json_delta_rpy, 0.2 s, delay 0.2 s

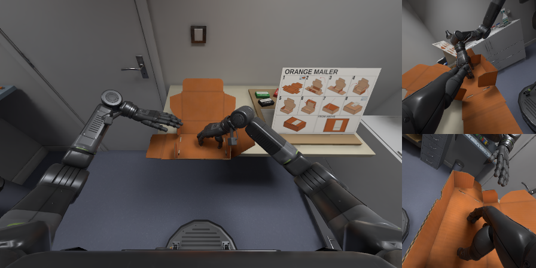R 462 -43 897, 1 0 -100, 27 96 1, 70, tips 15 4 124, 23 89 125, 6 89 125, -10 41 65, -22 40 59. L 473 181 959, -16 -31 -94, -6 95 -30, 30, tips 56 -104 75, 27 -144 97, 4 -153 102, -18 -145 97, -40 -123 86. Base. Camera 71 1 1444, 64 0 -77, 0 -100 0

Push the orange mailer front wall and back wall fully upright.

{"right": {"grip": 0.74}, "left": {"position": {"x": 2.6, "y": -30.6, "z": -9.0}, "rotation": {"roll": -3.3, "pitch": 6.9, "yaw": 0.8}, "grip": 0.30, "thumb": {"thumb_x": -1.0, "thumb_y": -0.1, "thumb_z": -0.1}}}
